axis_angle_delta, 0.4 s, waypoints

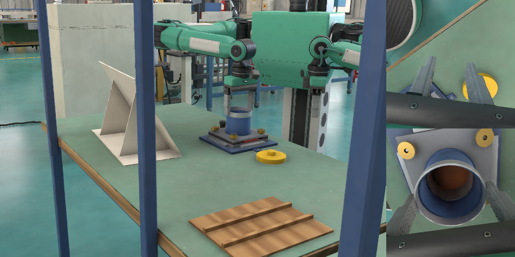R 490 -12 898, -1 -4 -100, 93 -37 0, 90. L 440 239 919, -1 -1 -100, 93 37 -1, 40. Base. Camera 1799 713 1262, -79 -55 -28, -58 82 1

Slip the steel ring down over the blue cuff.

right position: -0.1 -0.1 -0.3; rotation: 0.84 -0.54 0.01 2.3; gripper: 8.0
left position: 0.0 0.0 0.0; rotation: 0.74 0.64 0.20 0.1
base: 0.0 0.0 0.0
